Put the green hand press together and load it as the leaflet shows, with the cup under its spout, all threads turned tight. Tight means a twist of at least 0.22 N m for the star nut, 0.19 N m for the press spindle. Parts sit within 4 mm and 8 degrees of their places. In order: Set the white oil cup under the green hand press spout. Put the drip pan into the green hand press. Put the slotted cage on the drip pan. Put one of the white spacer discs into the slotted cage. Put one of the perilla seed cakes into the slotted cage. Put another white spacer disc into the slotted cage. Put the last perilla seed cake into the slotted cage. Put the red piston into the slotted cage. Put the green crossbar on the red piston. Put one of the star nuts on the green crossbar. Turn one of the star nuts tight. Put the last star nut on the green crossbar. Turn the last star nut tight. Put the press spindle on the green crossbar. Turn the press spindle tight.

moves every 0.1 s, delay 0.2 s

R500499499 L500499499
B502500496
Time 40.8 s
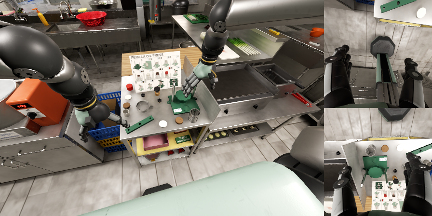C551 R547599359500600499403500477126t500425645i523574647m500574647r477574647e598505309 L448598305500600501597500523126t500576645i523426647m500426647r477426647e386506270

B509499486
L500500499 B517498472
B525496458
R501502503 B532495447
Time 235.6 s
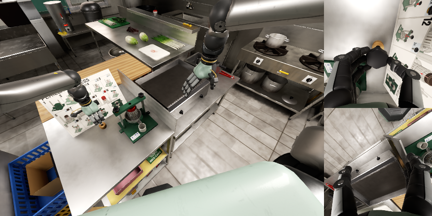C551 R547599359500600499403500477126t500425645i523574647m500574647r477574647e598505308 L398655357500600500433500574046t500530644i523473646m500466647r477478645e388553290

L501486499500498500500
L504473500500494500500
L508462500500487500500
L515454502500476500500e506476503
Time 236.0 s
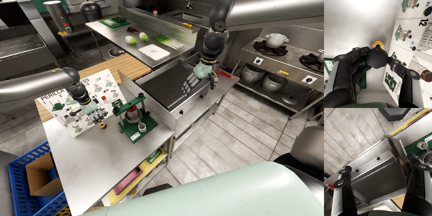C551 R547599359500600499403500477126t500425645i523574647m500574647r477574647e598505308 L399649357500600500430500571046t500530644i523473646m500466647r477478645e388550289

L521453503500467500500e513467506
L525457503500462500500e517467508
L525466502499462501500e519473508
L523473503499464500500e518481508
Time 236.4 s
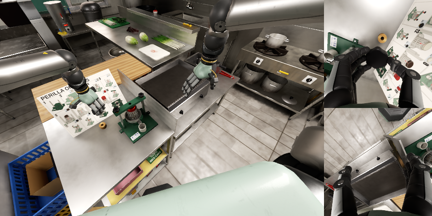C551 R547599359500600499403500477126t500425645i523574647m500574647r477574647e598505308 L407629359500600501405500533046t500530644i523473646m500466647r477478645e390536290

L520477503500467500500e516486507
L519479502500468500500e516487507
L520480502500468500500e516488506
L523480502500465500500e518488507
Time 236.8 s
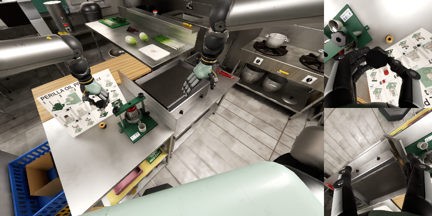C551 R547599359500600499403500477126t500425645i523574647m500574647r477574647e598505308 L416619360500600500402500481046t500530644i523473646m500466647r477478645e396528292

L526479503500462500500e521485507
L527480503500461501500e522487507
L528482503500461501500e523489507
L529484504500460500500e525489507
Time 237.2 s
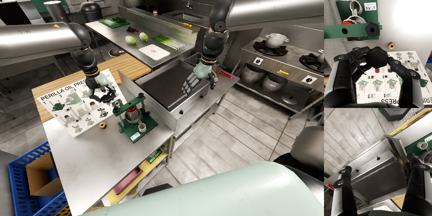C551 R547600359500600499403500477126t500425645i523574647m500574647r477574647e598505309 L427611362500600500427500432046t500530644i523473646m500466647r477478645e404522294

L529487503500461500500e524493507
L525492502501468500500e521496507
L521496502501474500500e517499506
L521499502500474500500e517505508
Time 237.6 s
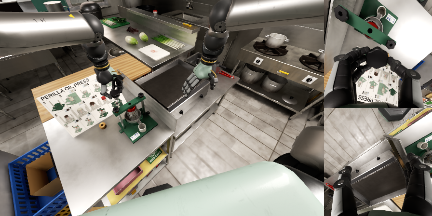C551 R547599359500600499403500477126t500425645i523574647m500574647r477574647e598505308 L440605364500600500474500403046t500530644i523473646m500466647r477478645e413518296

L522500502500473500500e519506509
L521502502500475500500e518504507
L518503501501479500500e515505507
L511504500501487500500
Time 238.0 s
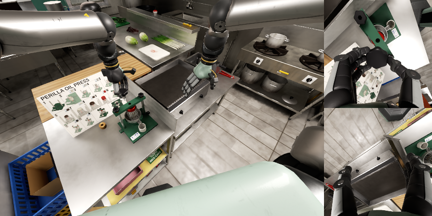C551 R547599359500600499403500477126t500425645i523574647m500574647r477574647e598505308 L450606366500600499514499401046t500530644i523473646m500466647r477478645e420519299

L504504498500494500500
L500502498500498500500
hold
hold
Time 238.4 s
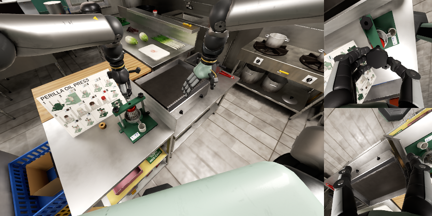C551 R547599359500600499403500477126t500425645i523574647m500574647r477574647e598505308 L453608366500600500526500404046t500530644i523473646m500466647r477478645e422521300

hold
hold
hold
L499499497
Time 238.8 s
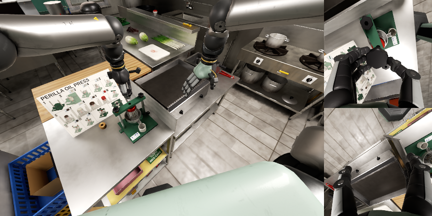C551 R547599359500600499403500477126t500425645i523574647m500574647r477574647e598505308 L453608366500600500526500403046t500530644i523473646m500466647r477478645e422521300

L498499497
hold
hold
hold
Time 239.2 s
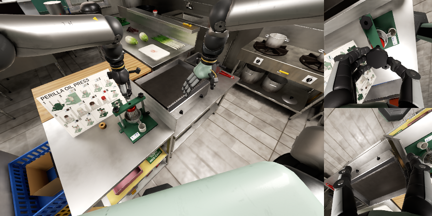C551 R547599359500600499403500477126t500425645i523574647m500574647r477574647e598505308 L453608366500600500526500403046t500530644i523473646m500466647r477478645e421521300

L499501498500495500500
L499504497500490500500
L498507497500486500500
L497509496500483500500
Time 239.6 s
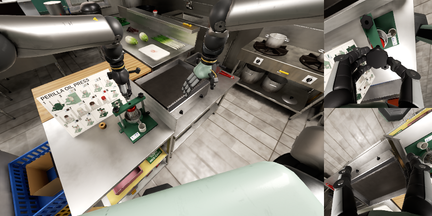C551 R547599359500600499403500477126t500425645i523574647m500574647r477574647e598505308 L453609366500600500533500406046t500530644i523473646m500466647r477478645e421522300

L498510496501486500500
L499509497501492500500
L499507498
L499506498
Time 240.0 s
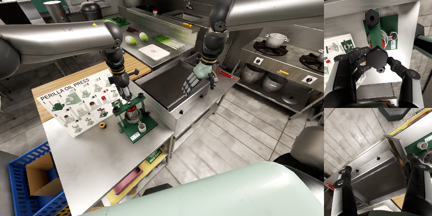C551 R547599359500600499403500477126t500425645i523574647m500574647r477574647e598505308 L452613365500600500551500414046t500530644i523473646m500466647r477478645e419525301

L499503498500500500500
hold
hold
L498501499499523499500e507494500
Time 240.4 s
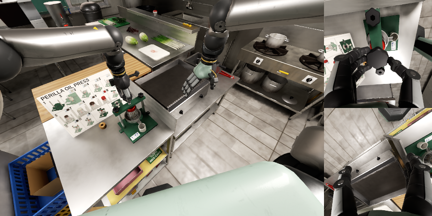C551 R547599359500600499403500477126t500425645i523574647m500574647r477574647e598505309 L452615365500600501551501414046t500531645i523474645m500467646r477479645e418527301

L497501499499547499500
L497501499499555500500
L498500499499555500500
L498500499499556499500e510489498
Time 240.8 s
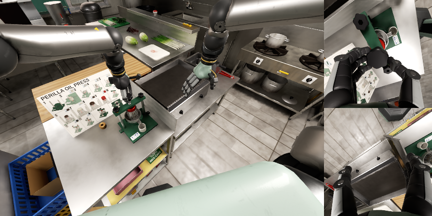C551 R547599359500600499403500477126t500425645i523574647m500574647r477574647e598505309 L452615366500600500499500400046t500531645i523474645m500467646r477479645e420522300

L498500500499556499500
L498500500500556500500e510496501
L499500500500555500500e505504503
L499500500499555500500e506506504
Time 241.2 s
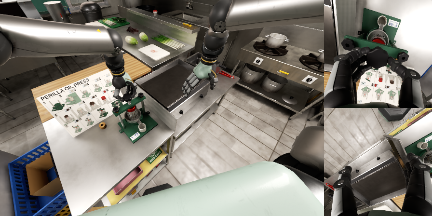C551 R547599359500600499403500477126t500425645i523574647m500574647r477574647e598505309 L452615366501600501423501436046t500531645i523474645m500467646r477479645e423518299

L499500500499555500500e506506504
L500500499500555500500e504505503
L500500499500555500500e505505503
L500500499500556501500e505506503
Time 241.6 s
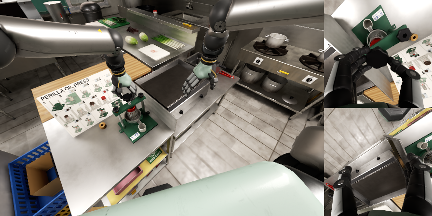C551 R547599359500600499403500477126t500425645i523574647m500574647r477574647e598505309 L452615367501600500401501514046t500531645i523474645m500467647r477479645e423519300

L501500498500555500500e505504503
L501500498500556500500e504503502
L501500498501555500500
L500500497500555500500e504501501
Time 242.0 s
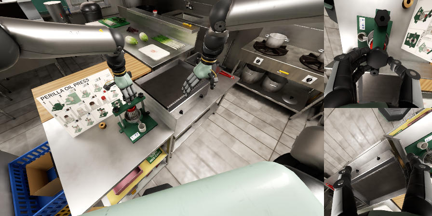C551 R547599359500600499403500477126t500425645i523574647m500574647r477574647e598505308 L453615367500600499445501584046t500530645i523473645m500467647r477479645e423520300

L500500497500556500500e502504502
L500500497500555499500e501503502
L500500497500556499500e501500500
L499500496501555499500e501501501
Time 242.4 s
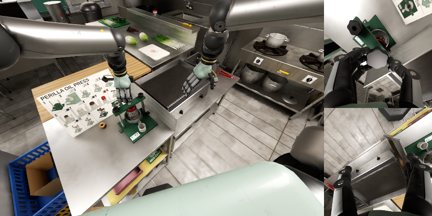C551 R547599359500600499403500477126t500425645i523574647m500574647r477574647e597505308 L453615366500600499526501597046t500530645i523474645m500467647r477479645e424520300

L499500496501556500500e500502501
L499500496500556500500e501502501
L498500496500555499500e502499501
L498500496500555499500e501499500
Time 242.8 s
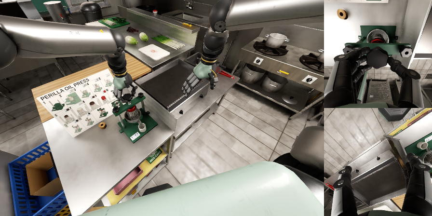C551 R547599359500600499403500477126t500425645i523574647m500574647r477574647e598505308 L453615365499600500590501544046t500530645i523474645m500467647r477479645e423519300

L498500497500556499500e503498500
L497500497500555499500
L497500497500552499500t500482495i500508499m500517497r500504499
L498500498499532500500t500494499i500503500m500506500r500501500
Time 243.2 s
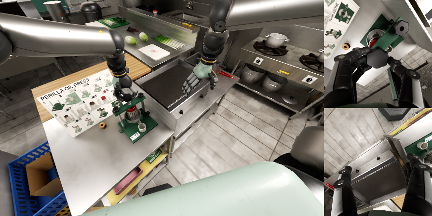C551 R547599359500600499403500477126t500425645i523574647m500574647r477574647e598505308 L453616365500600500593500463046t500531645i523474645m500467647r477479645e424516299

L499500498499511500500t500501500i500499500m500499500r500499500
L499500498500501499500
L499501498500499499500t500501500i500499500m500499500r500499500
Li500499500r500499500
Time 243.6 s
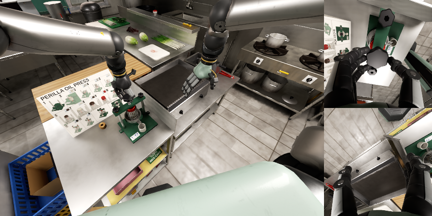C551 R547599359500600499403500477126t500425645i523574647m500574647r477574647e598505308 L452616365500600500578500438050t500532645i523472646m500465647r477477645e425514298

L499500498500494500500t500503500i500497500m500497500r500496500
L500499499500475500500t500507500i500492500m500494500r500490501
L500499500500454500500t500510500i500488501m500493500r500486502
L499499500500444500500t500507500m500495500r500488501
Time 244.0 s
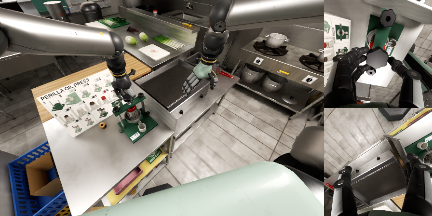C551 R547599359500600499403500477126t500425645i523574647m500574647r477574647e598505308 L453616365500600500588500452054t500535645i523469646m500462647r477474645e425516299

L499499500500443500500t500503500i500495501m500499500r500492501
L499499500500444501500m500501500r500496500
L499499499500444501500i500501500m500502500
L500499499501444501500m500503500
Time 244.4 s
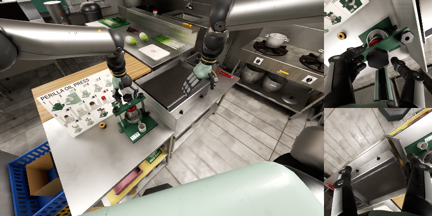C551 R547599359500600499403500477126t500425645i523574647m500574647r477574647e598505308 L453616366500600500594500535065t500541645i523460647m500458647r477462647e422522300

L499500498500444501500e500510503
L499499498500443500500e502506503
L499499499500443501500e503503501
L498499499500443501500e504501501
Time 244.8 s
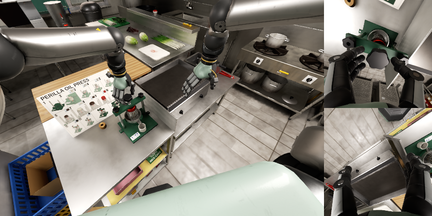C551 R547599359500600499403500477126t500425645i523574647m500574647r477574647e598505308 L453616366500600500534500594062t500541645i523461647m500461647r477461647e420526301

L499499498501443501500e503501501
L499499498501444501500e502502501
L498499498500444500500e502501501
L498499498500443500500e502501501
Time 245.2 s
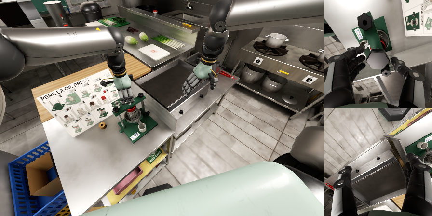C551 R547599359500600499403500477126t500425645i523574647m500574647r477574647e598505308 L452616366499600500451500587062t500541645i523461647m500461647r477461647e420526301

L499499498500443500500e502502501
L499500498500444500500e503502501
L499499498500444501500e504501501
L500499497500443501500e503503502
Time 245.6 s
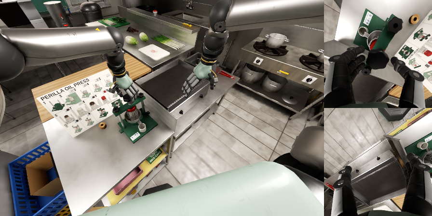C551 R547599359500600499403500477126t500425645i523574647m500574647r477574647e598505308 L452616366500600500402500519062t500541645i523461647m500461647r477461647e420526301

L500499497501443500500e501503502
L499499498501443500500e501502501
L499498498500443500500t500498500i500502500m500502500r500502500e502502501
L499499498500443500500t500495500i500505500m500505500r500505500e504501502
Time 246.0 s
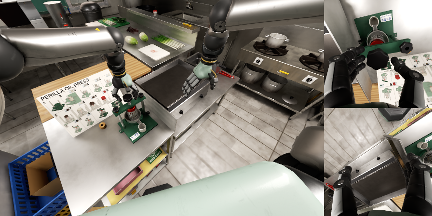C551 R547599359500600499403500477126t500425645i523574647m500574647r477574647e598505308 L452615366500600500422500437062t500541645i523461647m500461647r477461647e419526301

L500500498500447501500t500491500i500509500m500509500r500509500e503502501
L500499498500466501500t500490500i500510500m500506500r500506500
L500499498500488500500t500494499i500503499m500503499e503499500
Lt500487497i500505499m500507498r500505499
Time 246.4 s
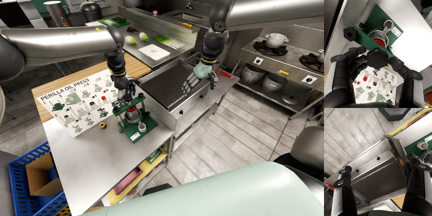C551 R547599359500600499403500477126t500425645i523574647m500574647r477574647e598505308 L453615366500600500483499401051t500534645i523468647m500466647r477468647e420526302

Lt500479494i500508498m500513497r500510498
Lt500477493i500509498m500515497r500510498
Lt500475492i500511497m500520496r500512497
L499499500500503500500t500477493i500508499m500521496r500510498
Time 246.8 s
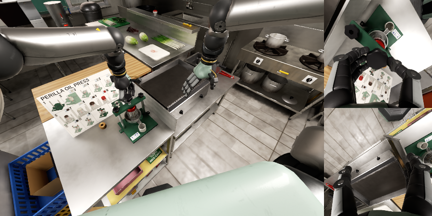C551 R547599359500600499403500477126t500425645i523574647m500574647r477574647e598505309 L453616365500600500485500401048t500530644i523474645m500465647r477473646e420525301

L498499500500524500500t500478493i500507499r500509498
L498499499501546499500t500479494i500505500m500519497r500507499e506489498
L499499499500556499500t500480495i500505499r500506499
L499499499500558500500t500482495i500504499m500518497r500505499
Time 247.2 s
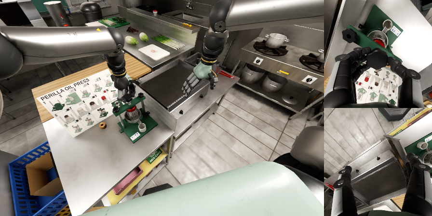C551 R547599359500600499403500477126t500425645i523574647m500574647r477574647e598505309 L452616365500600500452500412047t500530644i523475646m500466647r477475646e420523301

L499499499500558500500t500483496m500517497
L500499499500557499500t500484496i500503499m500516497r500504499e512488498
L500499499500556499500t500485496
L500499499500555500500t500485496i500502499m500515497r500503499e510494499
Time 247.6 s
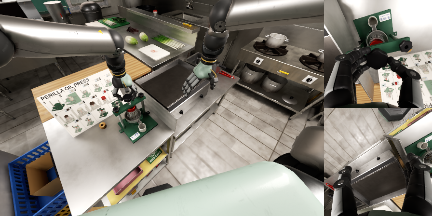C551 R547599359500600499403500477126t500425645i523574647m500574647r477574647e598505308 L452616366500600500402500480047t500531645i523475646m500466647r477475646e424517299

L500499498500554500500e505500501
L500499498500554499500t500486496e502503502
L501499498500554499500e501505503
L501499497500554499500e502504503
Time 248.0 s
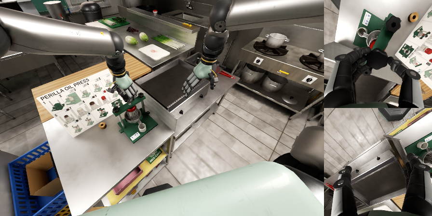C551 R547599359500600499403500477126t500425645i523574647m500574647r477574647e598505308 L452616366500600500420500560047t500531645i523475645m500466647r477474646e426515298

L501499497500554500500t500484496r500504499e503503502
L500499497500555500500e503503502
L500499497499554499500e503503502
L500499496499555499500e503503502
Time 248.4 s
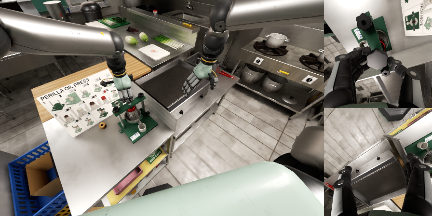C551 R547599358500600499403500477126t500425645i523574647m500574647r477574647e598505308 L452616366500600501490499600048t500531645i523475645m500466647r477475646e426515298

L500499496500555500500e502503502
L500499496500554500500e502503502
L499499496499555500500e503503502
L499499496499554500500e503503502
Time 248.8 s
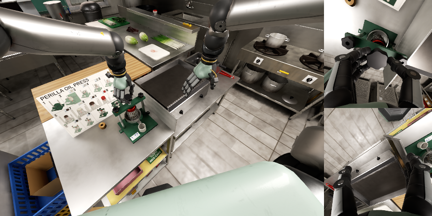C551 R547599358500600499403500477126t500425645i523574647m500574647r477574647e598505308 L453616366500600501568500573048t500531645i523475645m500466647r477475646e426515298

L499499496499555500500e503502501
L498499496500555500500e502503502
L498499496500554500500e502503502
L498499497499554500500e506500501
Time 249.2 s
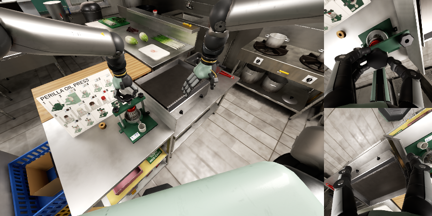C551 R547599358500600499403500477126t500425645i523574647m500574647r477574647e598505308 L453616366500600500600500499047t500531645i523475645m500466647r477475646e426515298

L497499497499549500500t500489497m500511498r500503499
L497499497500529500500t500497500i500501500m500503500r500501500
Lt500501500i500499500m500499500r500499500
hold
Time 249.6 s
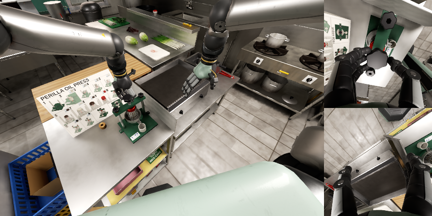C551 R547599359500600499403500477126t500425645i523574647m500574647r477574647e598505308 L453616365500600500578500437048t500531645i523475645m500465647r477474646e427513298

L498499498t500501500i500499500m500499500r500499500
L498499498500498500500t500501500i500498500r500498500
L499499498500493500500t500503500i500496500m500497500r500496500
L500500499500472500500t500507499i500488500m500494499r500490500e494513505
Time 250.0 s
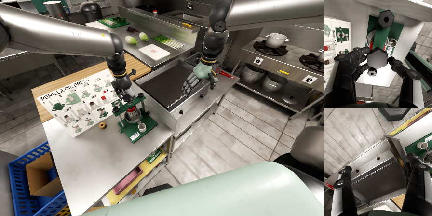C551 R547599359500600499403500477126t500425645i523574647m500574647r477574647e598505308 L453616365500600500578500438052t500534645i523474646m500464647r477473646e428513298

L500500500501452500500t500509500i500487501r500489501e488523508
L499500499500444500500t500506500i500491501m500497500e486528509
L498499498500443501500t500503501
L499499498500443501500m500502500r500498500
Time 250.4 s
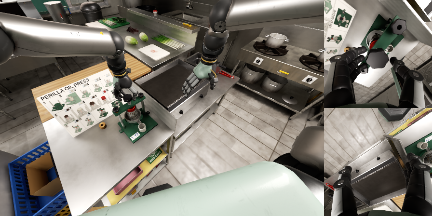C551 R547599359500600499403500477126t500425645i523574647m500574647r477574647e598505308 L453616366500600500600500494064t500541645i523462646m500459647r477463647e422520300

L500499498500443501500e499513504
L500499498500442500500t500499500
L499499498500443500500e501508503
L498500499500443501500e503505502
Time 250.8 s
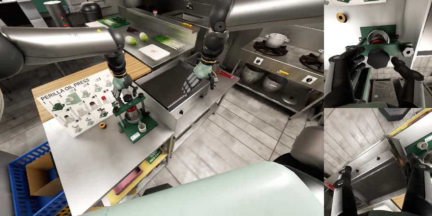C551 R547600359500600499403500477126t500425645i523574647m500574647r477574647e598505308 L453616366500600500569500573063t500541645i523461647m500460647r477461647e420526301

L499499499500444501500e504503502
L499499498500443500500e502502501
L499499498501443501500e503501501
L499499498501443501500e503501501
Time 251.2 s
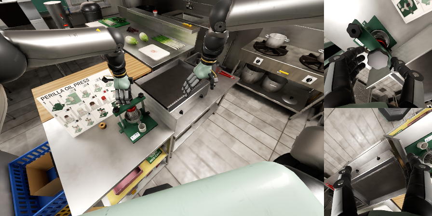C551 R547600359500600499403500477126t500425645i523574647m500574647r477574647e598505308 L452616366500600500488500599062t500541645i523461647m500461647r477461647e419527302

L499499498500443500500e502502501
L498499498500443500500e502502501
L499499498500443500500e503500501
L499500497500442501500e503501501
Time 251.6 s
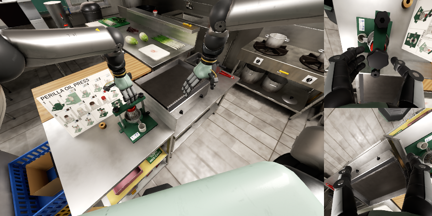C551 R547599359500600499403500477126t500425645i523574647m500574647r477574647e598505308 L452616366500600500417500555062t500541645i523461647m500461647r477461647e419527302

L499499497500442501500e502502501
L500499498501443500500e502501501
L500499498501443500500e502501501
L499499497500443500500e503503502
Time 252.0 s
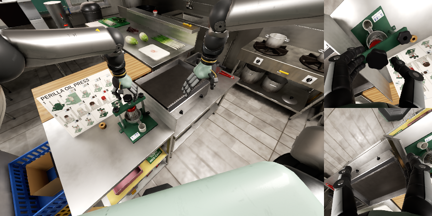C551 R547600359500600499403500477126t500425645i523574647m500574647r477574647e598505308 L452616366500600500404500471062t500541645i523461647m500461647r477461647e419526301

L499499498500443500500t500498500i500502500m500502500r500502500e502504502
L499499498500443500500t500494500i500506500m500506500r500506500e503502502
L500499498500448501500t500491500i500509500m500509500r500509500e504500501
L500499498500468501500t500493500i500506500m500506500r500502500
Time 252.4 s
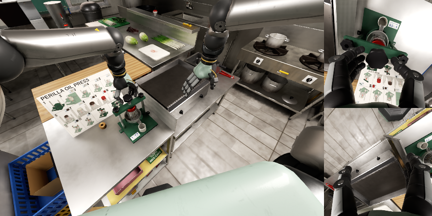C551 R547599359500600499403500477126t500425645i523574647m500574647r477574647e598505308 L452616365500600500460500408060t500539645i523463647m500462647r477463647e419527301

L499499498501488500500t500493499i500502500m500503500r500503500e502499500
Lt500487497i500505499m500507499r500505499
Lt500478493i500510498m500512498r500511498
Lt500478493m500514497r500511498
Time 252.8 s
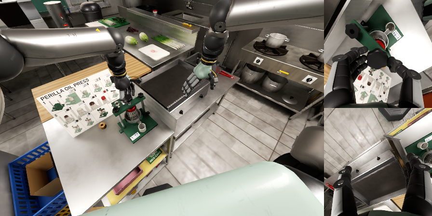C551 R547599359500600499403500477126t500425645i523574647m500574647r477574647e598505308 L452616365500600500489500401050t500533645i523468647m500465647r477468647e419526301

Lt500476492i500512497m500520496r500513497
L499499500500505500500t500478493i500509498m500521496r500511498
L498499500499526500500t500479494i500507499r500509498
L498499499500546500500t500480494i500505499m500519496r500507498e509489499
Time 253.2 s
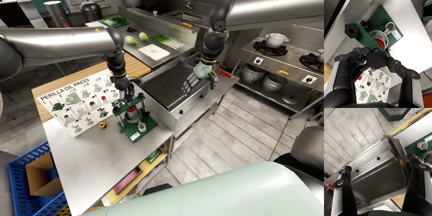C551 R547599359500600499403500477126t500425645i523574647m500574647r477574647e598505309 L453616365500600500486500401047t500530644i523475645m500465647r477474646e419526301

L498499499500555499500t500481495m500518497r500506499
L499499499500556499500t500482495i500504499m500517497
L499499499500556500500t500483495i500503499m500516497r500505499
L499499499500556500500t500484496
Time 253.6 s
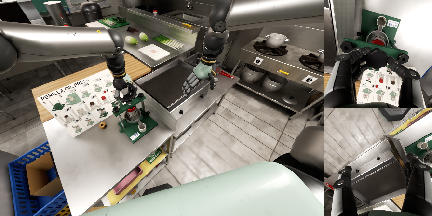C551 R547599359500600499403500477126t500425645i523574647m500574647r477574647e598505309 L452616365500600500422500438047t500531645i523475646m500466647r477474646e421521300

L500499499500556500500i500502500e506499501
L500499499500556500500t500485496r500505499e503505503
L500499499499556499500m500515497r500504499e503505503
L501500498499556499500e504504503
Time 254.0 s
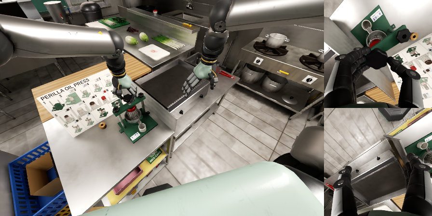C551 R547599359500600499403500477126t500425645i523574647m500574647r477574647e598505308 L452616366500600500402500518047t500531645i523475646m500466647r477474646e423518299

L501500498500555500500e503504502
L501499497500555500500e503504502
L501499497500556499500e503503502
L501500497500556499500t500486496m500514497e503502502
